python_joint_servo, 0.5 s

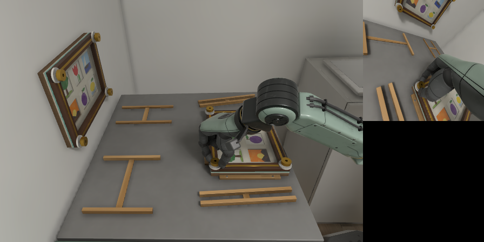R joints -52 19 101 -31 -95 46, 506 392 834, 3 -1 -100, 100 -6 3, 8, tips 14 36 148, 25 73 150, 8 54 83, -14 50 74. Torso joints 583. Base. Camera 186 765 1306, 63 -52 -58, -66 -75 -4
arm.servo_j([-0.912, 0.328, 1.758, -0.548, -1.650, 0.800])
arm.gripper.move(0.008)
arm.move_thumb(0.014, 0.036, 0.148)
arm.move_index(0.025, 0.073, 0.150)
arm.move_middle(0.008, 0.054, 0.083)
arm.move_ring(-0.014, 0.050, 0.074)
torso.move(0.583)
base.move(0.000, 0.000, 0.000)

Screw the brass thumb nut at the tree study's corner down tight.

arm.servo_j([-0.912, 0.328, 1.758, -0.548, -1.651, 0.801])
arm.gripper.move(0.016)
arm.move_thumb(0.017, 0.031, 0.148)
arm.move_index(0.023, 0.079, 0.149)
arm.move_middle(0.008, 0.054, 0.082)
